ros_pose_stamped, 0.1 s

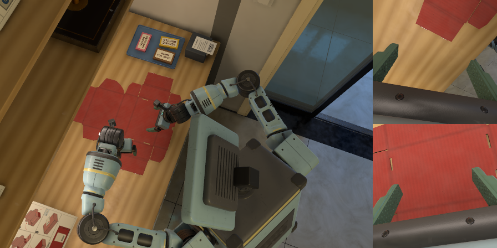R 574 -7 83, 50 34 -80, 56 -83 0, 105. L 497 219 233, -4 -2 -100, -66 -75 4, 104. Base. Camera 118 323 1591, 21 -27 -94, -65 -75 7
right_pose: {position: {x: 0.5744, y: -0.0069, z: 0.0831}, orientation: {x: -0.907, y: -0.275, z: -0.305, w: 0.095}}
right_gripper: {position: 0.1052}
left_pose: {position: {x: 0.4973, y: 0.2190, z: 0.2325}, orientation: {x: 0.936, y: -0.352, z: -0.013, w: 0.017}}
left_gripper: {position: 0.1036}
base: {forward: 0.0000, left: 0.0000, turn_left: 0.000}

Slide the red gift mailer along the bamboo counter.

right_pose: {position: {x: 0.6036, y: 0.0117, z: 0.0420}, orientation: {x: -0.905, y: -0.275, z: -0.311, w: 0.097}}
right_gripper: {position: 0.0990}
left_pose: {position: {x: 0.4982, y: 0.2196, z: 0.2317}, orientation: {x: 0.936, y: -0.352, z: -0.014, w: 0.017}}
left_gripper: {position: 0.0636}
base: {forward: 0.0000, left: -0.0001, turn_left: 0.000}
